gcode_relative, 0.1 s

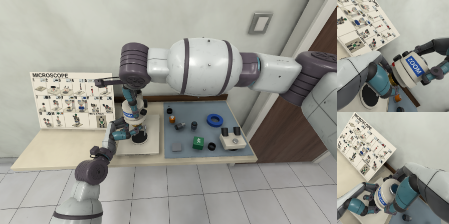R 694 115 966, 0 3 -100, 97 25 0, 80, tips 20 5 154, 34 105 155, 9 105 154. L 689 123 865, 52 -85 -5, -85 -52 -1, 26, tips 20 -25 153, 22 -87 154, 9 -56 79. Base. Head -3 43. Camera 233 -5 1350, 73 -4 -68, -5 -100 0

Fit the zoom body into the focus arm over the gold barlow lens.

T1 G91 G1 X0.4 Y-0.6 Z0.5 A-0.1 B0.0 C-11.2 S64.2
T1 M100 (thumb) 0.8 -1.4 0.0
T2 G91 G1 X0.0 Y0.0 Z0.0 A0.0 B0.0 C0.0 S10.5
